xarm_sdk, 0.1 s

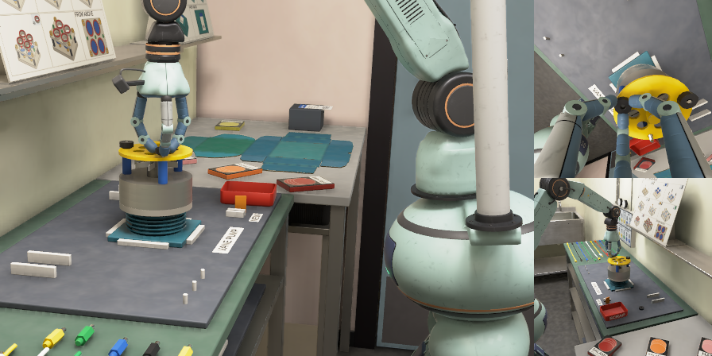R 478 190 192, 1 0 -100, 45 -89 0, 20, tips 0 -18 146, 15 9 146, -16 9 146. Base. Camera 67 1431 465, 17 -95 -24, -98 -18 3
arm.set_servo_cartesian([477.7, 189.7, 191.9, 179.8, -0.3, 27.0])
arm.set_gripper_position(120)
arm.move_thumb(0.0, -18.0, 146.3)
arm.move_index(15.3, 9.0, 145.9)
arm.move_middle(-15.8, 9.2, 146.2)
base.move(0.0, 0.0, 0.0)

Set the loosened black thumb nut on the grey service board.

arm.set_servo_cartesian([477.8, 189.5, 193.1, 179.8, -0.3, 56.0])
arm.set_gripper_position(30)
arm.move_thumb(0.0, -6.7, 141.2)
arm.move_index(1.8, 0.6, 138.4)
arm.move_middle(-0.9, 0.0, 137.9)
base.move(-0.2, -0.2, 0.0)
